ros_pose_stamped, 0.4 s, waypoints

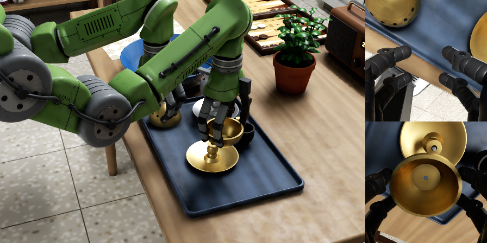R 521 28 117, 0 -1 -100, 73 68 -1, 72, tips 19 -44 147, 18 43 147, -18 43 147, -18 -44 147. L 404 156 96, 1 -1 -100, 64 -77 1, 34, tips 19 25 147, 18 -25 147, -18 -25 147, -18 24 147. Camera 267 -811 754, 16 80 -58, 98 -20 -1
right_pose: {position: {x: 0.5213, y: 0.0275, z: 0.1169}, orientation: {x: 0.399, y: 0.917, z: -0.005, w: 0.001}}
right_gripper: {position: 0.0715}
right_thumb: {thumb_x: 0.0186, thumb_y: -0.0443, thumb_z: 0.1469}
right_index: {index_x: 0.0184, index_y: 0.0432, index_z: 0.1469}
right_middle: {middle_x: -0.0184, middle_y: 0.0430, middle_z: 0.1468}
right_ring: {ring_x: -0.0184, ring_y: -0.0438, ring_z: 0.1468}
left_pose: {position: {x: 0.4044, y: 0.1561, z: 0.0959}, orientation: {x: 0.940, y: 0.342, z: 0.003, w: 0.004}}
left_gripper: {position: 0.0337}
left_thumb: {thumb_x: 0.0186, thumb_y: 0.0250, thumb_z: 0.1467}
left_index: {index_x: 0.0184, index_y: -0.0246, index_z: 0.1465}
left_middle: {middle_x: -0.0184, middle_y: -0.0250, middle_z: 0.1466}
left_ring: {ring_x: -0.0184, ring_y: 0.0244, ring_z: 0.1466}

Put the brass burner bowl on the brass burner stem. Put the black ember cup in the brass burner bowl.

right_pose: {position: {x: 0.5039, y: 0.0635, z: 0.1155}, orientation: {x: 0.398, y: 0.917, z: -0.003, w: 0.000}}
right_gripper: {position: 0.0569}
right_thumb: {thumb_x: 0.0187, thumb_y: -0.0406, thumb_z: 0.1466}
right_index: {index_x: 0.0194, index_y: 0.0362, index_z: 0.1461}
right_middle: {middle_x: -0.0174, middle_y: 0.0371, middle_z: 0.1467}
right_ring: {ring_x: -0.0174, ring_y: -0.0358, ring_z: 0.1468}
left_pose: {position: {x: 0.3772, y: 0.1890, z: 0.0948}, orientation: {x: 0.940, y: 0.342, z: 0.001, w: -0.001}}
left_thumb: {thumb_x: 0.0186, thumb_y: 0.0251, thumb_z: 0.1466}
left_index: {index_x: 0.0184, index_y: -0.0247, index_z: 0.1465}
left_middle: {middle_x: -0.0184, middle_y: -0.0247, middle_z: 0.1467}
left_ring: {ring_x: -0.0184, ring_y: 0.0247, ring_z: 0.1467}
